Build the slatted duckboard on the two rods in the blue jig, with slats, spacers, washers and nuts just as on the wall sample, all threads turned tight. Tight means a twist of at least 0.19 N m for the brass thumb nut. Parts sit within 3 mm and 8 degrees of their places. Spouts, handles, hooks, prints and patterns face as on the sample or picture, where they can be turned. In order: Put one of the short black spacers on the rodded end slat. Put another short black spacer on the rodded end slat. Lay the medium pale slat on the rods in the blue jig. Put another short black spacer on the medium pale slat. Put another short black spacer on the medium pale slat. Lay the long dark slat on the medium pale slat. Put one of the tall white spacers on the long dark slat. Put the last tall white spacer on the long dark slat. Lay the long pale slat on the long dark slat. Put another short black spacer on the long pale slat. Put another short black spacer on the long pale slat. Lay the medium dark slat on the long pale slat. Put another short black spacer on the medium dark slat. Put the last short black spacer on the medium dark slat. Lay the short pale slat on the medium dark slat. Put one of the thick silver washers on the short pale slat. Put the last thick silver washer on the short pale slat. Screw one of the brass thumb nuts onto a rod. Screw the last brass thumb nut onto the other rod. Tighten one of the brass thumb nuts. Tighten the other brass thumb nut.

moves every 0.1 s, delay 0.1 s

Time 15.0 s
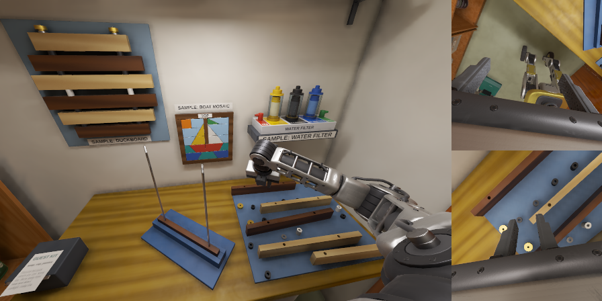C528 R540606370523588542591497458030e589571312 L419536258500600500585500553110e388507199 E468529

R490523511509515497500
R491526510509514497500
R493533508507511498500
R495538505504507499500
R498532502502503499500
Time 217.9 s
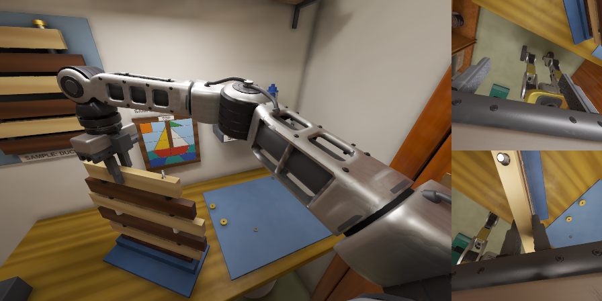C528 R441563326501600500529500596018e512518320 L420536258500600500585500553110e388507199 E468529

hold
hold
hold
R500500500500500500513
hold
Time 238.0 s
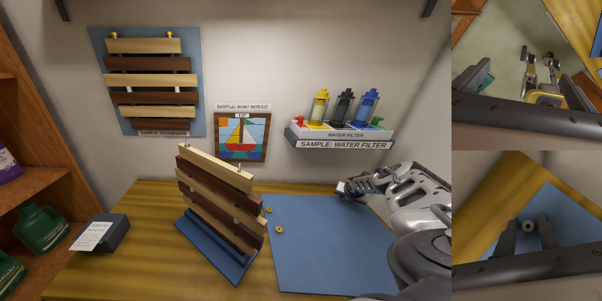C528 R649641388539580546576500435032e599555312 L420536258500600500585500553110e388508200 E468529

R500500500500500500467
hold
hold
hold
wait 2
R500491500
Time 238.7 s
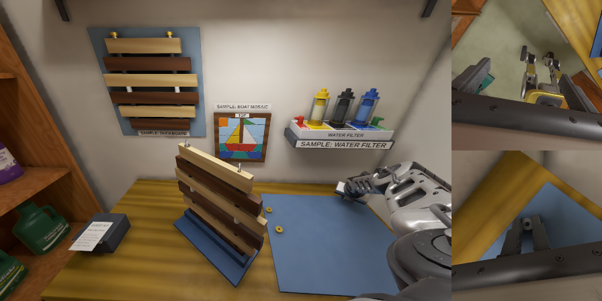C528 R649641388539580546576500435016e599555312 L420536258500600500585500553110e388508200 E468529

R500481500
R500467499
R498458500
R486464503
R471478508
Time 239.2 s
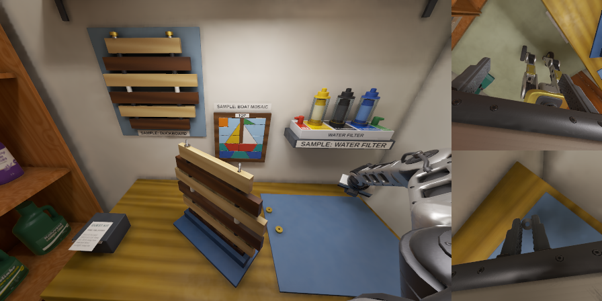C528 R648626388539580546576500435016e608541305 L420536258500600500585500553110e388508200 E468529

R459496513500499500500
R453510514
R450518515500499500500
R449519515500499500500
R449518514500499500500
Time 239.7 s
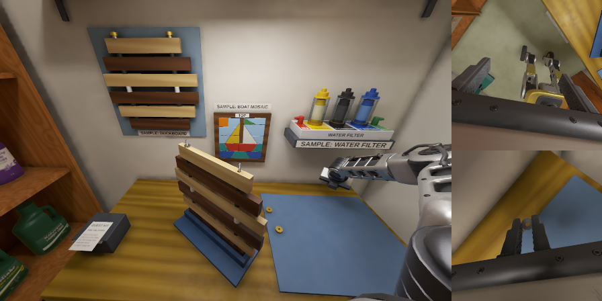C528 R625628395538580547577500436016e603543311 L420536258500600500585500553110e388508200 E468529

R449518514500499500500
R449516514500499500500
R449513513500498500500
R447507510
R446501508500499500500
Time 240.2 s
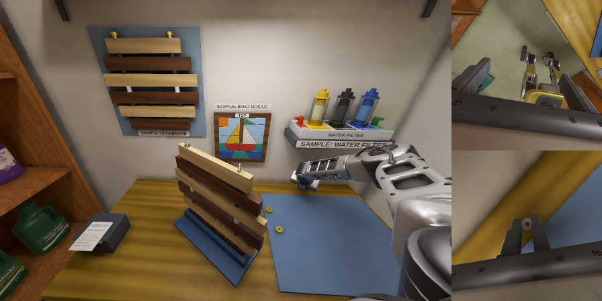C528 R597636402537580548579500438016e590548321 L420536258500600500585500553110e388508200 E468529

R447491505500498500500
R449482501
R455472497500498500500
R460465493e500482502
R468459490500499500500
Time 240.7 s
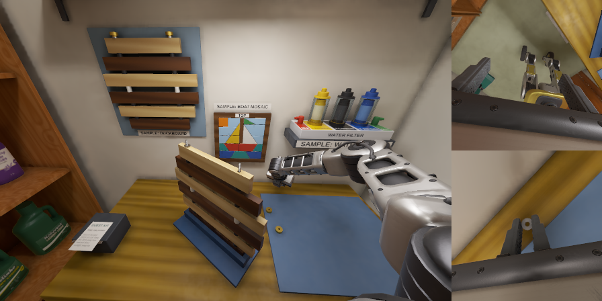C528 R570627402536580549581500441016e585544324 L420536258500600500585500553110e388508200 E468529

R473455487499499500500
R479453485499499500500
R482451484500499500500
R483451484500499500500
R484450484499498500500e507485495 Le501500500
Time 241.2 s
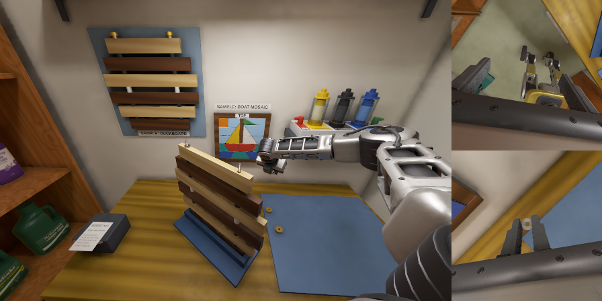C528 R557602394535580550582500442016e591536321 L420536258500600500585500553110e387508200 E468529

R484450484e505484496
R484451484500499500500e503486497
R483451483
R482453480500499500500
R480455477e495484501
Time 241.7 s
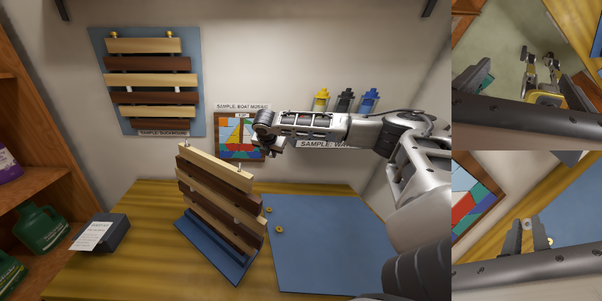C528 R548575385533580550583500445016e592529320 L420536258500600500585500553110e388507199 E468529

R479458473500499500500e492481502
R478462468499499500500
R476467464499498500500
R475473461
R474478458500499500500e485479503
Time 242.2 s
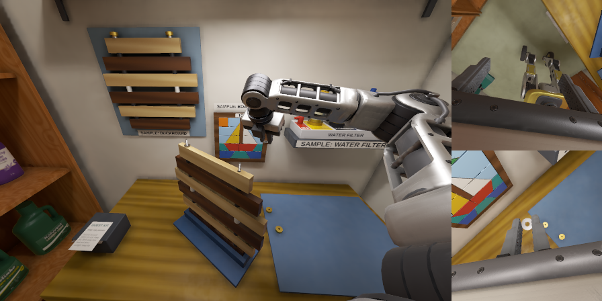C528 R537554368532580551585500447016e587520321 L420536258500600500585500553110e388507199 E468529

R473483456500499500500e483470500
R472487454500499500500e480464497
R472490453499499500500e477460494
R473491452499499500500e474457490
R474492453499499501500e472455484
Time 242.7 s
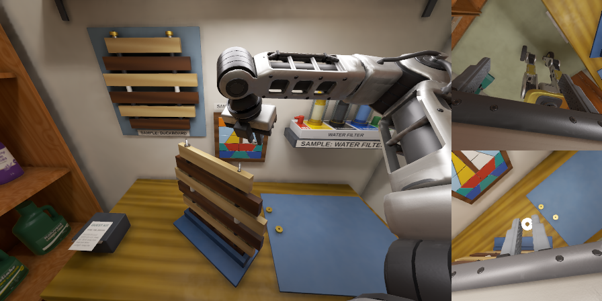C528 R522546344531579552586500449016e576501319 L420536258500600500585500553110e388507199 E468529

R475493455499499501500e471456479
R482499468e477469483
R490506484e486484491
R496507495e494495497
hold
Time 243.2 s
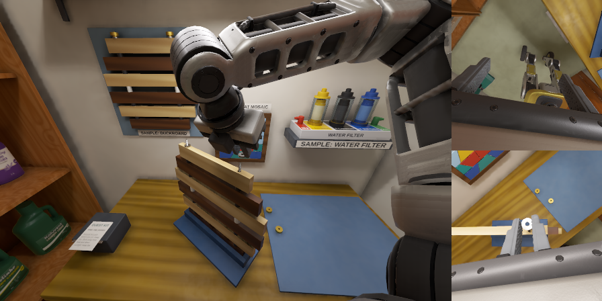C528 R514545327530580552587500450016e567487312 L420536258500600500585500553110e388507199 E468529

hold
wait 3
R499500501
hold
hold
hold
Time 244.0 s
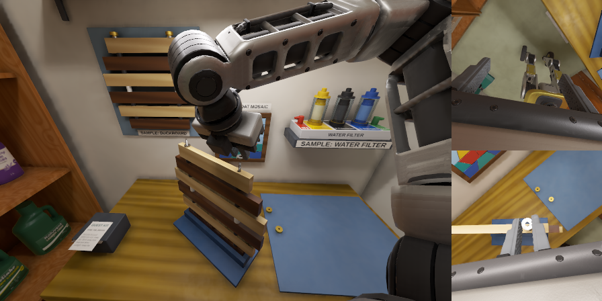C528 R513545327530580552587500450016e566487312 L420536258500600500585500553110e388507199 E468529

R499504498
R499507497
R499508498
R500506499
R500505500
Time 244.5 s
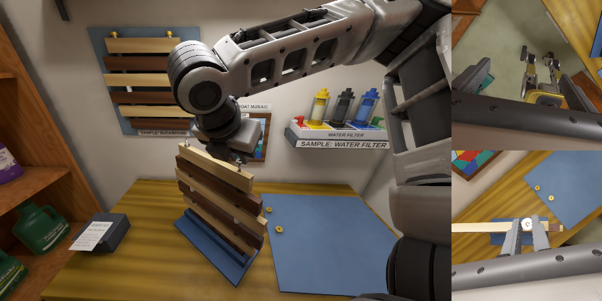C528 R513548326530580552587500450016e565487313 L420536258500600500585500553110e388507199 E468529

R500504500
R500503500
hold
hold
hold
R500505500
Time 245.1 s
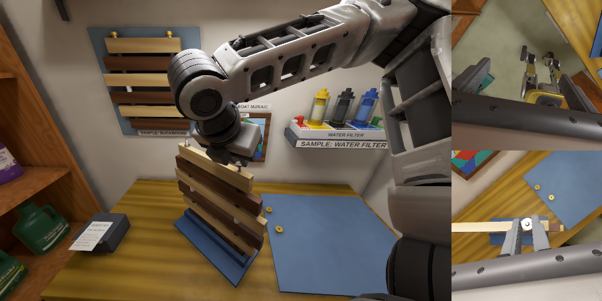C528 R513549326530580552587500450016e565488313 L420536258500600500585500553110e388507199 E468529

R500509500
R500510500
R500508500
R500505500
hold
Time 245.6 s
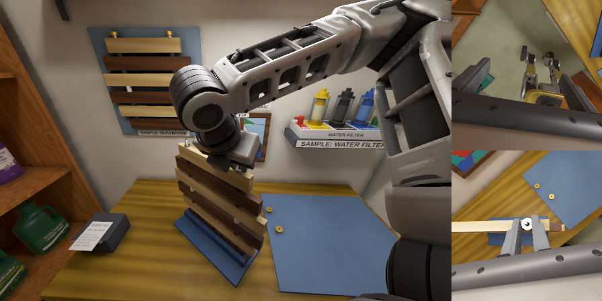C528 R513553326530580552587500450016e564489315 L420536258500600500585500553110e388507199 E468529

hold
hold
R500500500500500500516
hold
hold
hold
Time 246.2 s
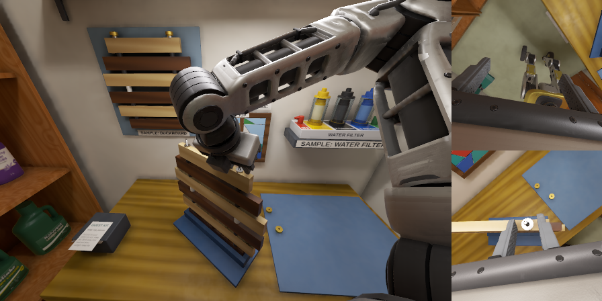C528 R513553326530580552587500450032e564489315 L420536258500600500585500553110e388507199 E468529

R500496500
R500488500
R504481502
R513476505
R524483511499498500506
